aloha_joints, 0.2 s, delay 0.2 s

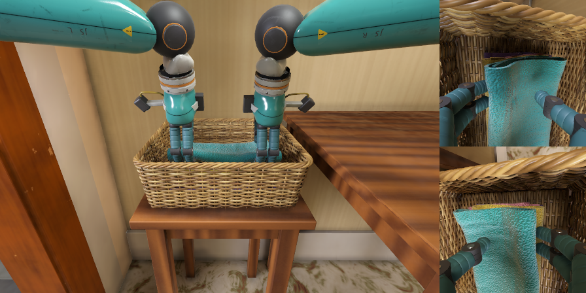R joints 93 44 -71 88 -120 77 67, 608 -91 765, 32 -2 -95, -95 -1 -32, 57, tips 0 -38 145, 12 36 146, -12 36 146. L joints 94 42 -71 88 -119 77 68, 605 72 768, 32 0 -95, 95 -1 32, 56, tips 0 37 145, 12 -36 146, -12 -36 146. Torso joints 397. Base. Head 0 24. Camera 190 0 957, 91 0 -41, 0 -100 0
[1.647, 0.733, -1.247, 1.534, -2.085, 1.346, 1.195, 0.44, 0.000, 0.037, 0.145, 0.012, -0.036, 0.146, -0.012, -0.036, 0.146, 1.630, 0.762, -1.241, 1.537, -2.089, 1.350, 1.167, 0.45, 0.000, -0.038, 0.145, 0.012, 0.036, 0.146, -0.012, 0.036, 0.146, 0.397, 0.000, 0.000, 0.000, 0.002, 0.419]

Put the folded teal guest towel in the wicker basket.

[1.649, 0.734, -1.244, 1.537, -2.075, 1.353, 1.193, 0.44, 0.000, 0.037, 0.145, 0.012, -0.036, 0.146, -0.012, -0.036, 0.146, 1.631, 0.764, -1.238, 1.543, -2.080, 1.359, 1.167, 0.44, 0.000, -0.037, 0.145, 0.012, 0.036, 0.146, -0.012, 0.037, 0.146, 0.397, 0.000, 0.000, 0.000, 0.002, 0.418]
